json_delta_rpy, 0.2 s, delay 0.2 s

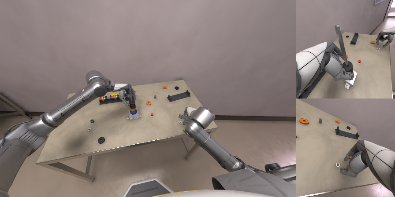R 463 -321 807, 4 8 -100, 90 -43 0, 16, tips 15 28 134, 16 73 135, 7 47 80, -11 43 71. L 586 4 929, -30 -30 -91, -72 69 1, 31, tips 13 -18 134, 16 -83 135, 7 -47 78, -11 -44 70. Base. Camera 134 -16 1403, 68 -13 -72, -19 -98 0

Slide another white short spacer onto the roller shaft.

{"right": {"position": {"x": 2.3, "y": 5.4, "z": -13.8}, "rotation": {"roll": 0.0, "pitch": 0.2, "yaw": 0.0}}, "left": {"grip": 0.30}}
